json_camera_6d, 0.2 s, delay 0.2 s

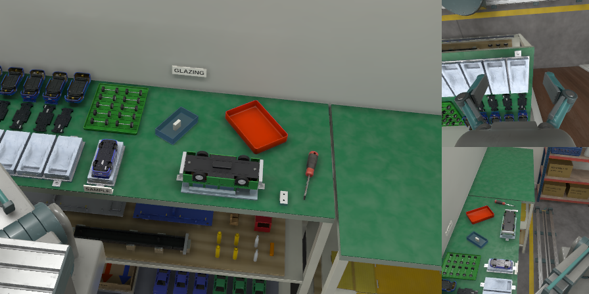R -813 -33 1534, -7 70 71, -99 -13 3, 96. Base. Camera 1337, 5 -67 -74
{"arm": {"position": [-0.813, -0.033, 1.534], "rotation": [-0.109, 0.704, -0.702, -0.992, -0.126, 0.027], "gripper": 0.096}, "base": [0.000, 0.000, 0.000]}

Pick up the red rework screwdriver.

{"arm": {"position": [-0.685, -0.067, 1.573], "rotation": [-0.127, 0.683, -0.719, -0.989, -0.141, 0.040], "gripper": 0.096}, "base": [0.000, 0.000, 0.000]}
